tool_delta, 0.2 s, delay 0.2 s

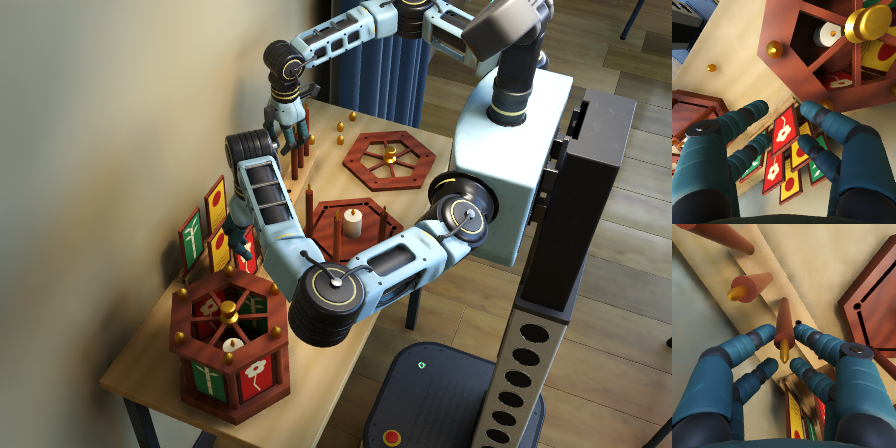R -85 1138 1316, 0 100 0, 65 0 -76, 14, tips 19 -14 131, 19 16 131, -19 13 131, -19 -14 131. L -119 1039 925, 0 100 0, -93 0 -36, 27, tips 18 22 131, 19 -22 131, -19 -22 131, -19 22 131. Base. Camera 1285, 2 73 68, 100 -2 0

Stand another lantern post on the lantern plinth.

R500500489500500500486t500505499i500493498m500495498r500505498 L500500500500500500501t500500500i500500500m500500500r500500500 B500500500
